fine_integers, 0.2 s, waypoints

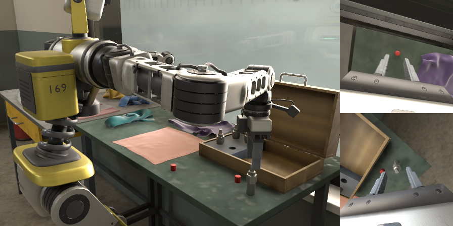R 291 -430 861, 0 0 -100, -64 -77 0, 53. L 640 290 832, 31 1 -95, 0 -100 -1, 40. Base. Camera -343 -896 1207, 59 76 -28, 78 -62 -1
29111,-43010,86096,-29499,10719,19,5330,64010,29038,83207,-30945,80,-4943,3951,0,0,0

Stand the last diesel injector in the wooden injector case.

29046,-43025,83757,-29451,10847,28,4854,63990,29052,83216,-30944,81,-4942,3951,-11,-1,1
